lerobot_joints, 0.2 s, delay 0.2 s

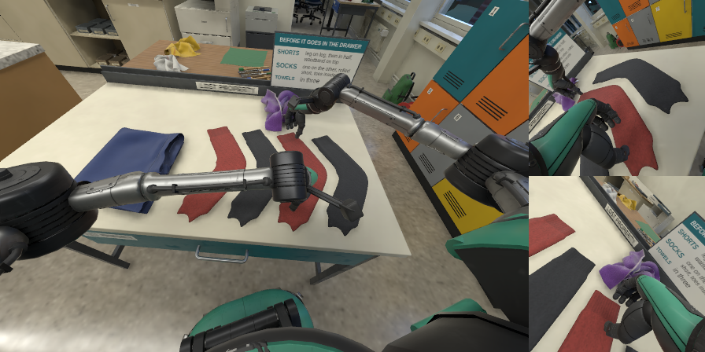R joints 72 58 -63 90 61 -57 24, 630 -302 828, -1 0 -100, 99 13 -1, 41, tips 15 19 125, 21 75 125, 4 75 126, -13 76 121, -27 77 109. L joints 83 4 -90 107 42 -73 58, 357 -202 829, 0 1 -100, -66 75 1, 42, tips 15 -19 124, 21 -75 125, 4 -76 125, -13 -76 122, -27 -79 109. Torso joints 188. Base. Head -17 41. Camera 163 -25 1226, 58 -22 -79, -29 -96 6
{"right_j1.pos": 71.8, "right_j2.pos": 58.4, "right_j3.pos": -63.2, "right_j4.pos": 89.6, "right_j5.pos": 60.9, "right_j6.pos": -56.8, "right_j7.pos": 24.0, "right_grip.pos": 43, "right_thumb_x.pos": 15.3, "right_thumb_y.pos": 18.8, "right_thumb_z.pos": 124.6, "right_index_x.pos": 21.1, "right_index_y.pos": 75.2, "right_index_z.pos": 125.3, "right_middle_x.pos": 4.1, "right_middle_y.pos": 75.4, "right_middle_z.pos": 125.7, "right_ring_x.pos": -12.8, "right_ring_y.pos": 76.4, "right_ring_z.pos": 121.4, "right_little_x.pos": -27.3, "right_little_y.pos": 77.5, "right_little_z.pos": 109.2, "left_j1.pos": 83.0, "left_j2.pos": 3.8, "left_j3.pos": -89.9, "left_j4.pos": 107.3, "left_j5.pos": 41.8, "left_j6.pos": -73.4, "left_j7.pos": 57.6, "left_grip.pos": 43, "left_thumb_x.pos": 15.3, "left_thumb_y.pos": -18.8, "left_thumb_z.pos": 124.0, "left_index_x.pos": 20.9, "left_index_y.pos": -75.2, "left_index_z.pos": 125.0, "left_middle_x.pos": 4.0, "left_middle_y.pos": -75.5, "left_middle_z.pos": 125.0, "left_ring_x.pos": -12.7, "left_ring_y.pos": -76.4, "left_ring_z.pos": 122.0, "left_little_x.pos": -27.5, "left_little_y.pos": -78.5, "left_little_z.pos": 108.8, "t1.pos": 188.0, "forward.pos": 0.0, "left.pos": 0.0, "turn_left.pos": 0.0, "pan.pos": -17.2, "tilt.pos": 41.3}

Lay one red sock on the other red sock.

{"right_j1.pos": 71.2, "right_j2.pos": 58.2, "right_j3.pos": -63.4, "right_j4.pos": 89.7, "right_j5.pos": 60.2, "right_j6.pos": -56.3, "right_j7.pos": 24.6, "right_grip.pos": 44, "right_thumb_x.pos": 15.4, "right_thumb_y.pos": 18.5, "right_thumb_z.pos": 124.6, "right_index_x.pos": 21.1, "right_index_y.pos": 75.4, "right_index_z.pos": 125.3, "right_middle_x.pos": 4.1, "right_middle_y.pos": 75.6, "right_middle_z.pos": 125.7, "right_ring_x.pos": -12.9, "right_ring_y.pos": 76.5, "right_ring_z.pos": 121.4, "right_little_x.pos": -27.4, "right_little_y.pos": 77.5, "right_little_z.pos": 109.1, "left_j1.pos": 82.4, "left_j2.pos": 3.4, "left_j3.pos": -90.5, "left_j4.pos": 107.0, "left_j5.pos": 40.8, "left_j6.pos": -73.1, "left_j7.pos": 58.1, "left_grip.pos": 44, "left_thumb_x.pos": 15.4, "left_thumb_y.pos": -18.5, "left_thumb_z.pos": 124.0, "left_index_x.pos": 20.9, "left_index_y.pos": -75.4, "left_index_z.pos": 125.1, "left_middle_x.pos": 4.1, "left_middle_y.pos": -75.6, "left_middle_z.pos": 124.9, "left_ring_x.pos": -12.7, "left_ring_y.pos": -76.2, "left_ring_z.pos": 122.0, "left_little_x.pos": -27.4, "left_little_y.pos": -79.1, "left_little_z.pos": 108.7, "t1.pos": 188.0, "forward.pos": 0.0, "left.pos": -0.1, "turn_left.pos": 0.0, "pan.pos": -17.2, "tilt.pos": 41.2}
